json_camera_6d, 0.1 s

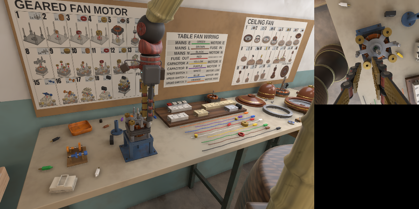R -29 33 618, -4 91 41, -20 -40 89, 25. Camera 459, 4 -91 -41
{"arm": {"position": [-0.029, 0.033, 0.618], "rotation": [-0.979, 0.046, -0.198, -0.199, -0.405, 0.892], "gripper": 0.025}}

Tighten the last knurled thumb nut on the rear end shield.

{"arm": {"position": [-0.029, 0.032, 0.619], "rotation": [-0.803, 0.213, -0.556, -0.594, -0.346, 0.726], "gripper": 0.025}}
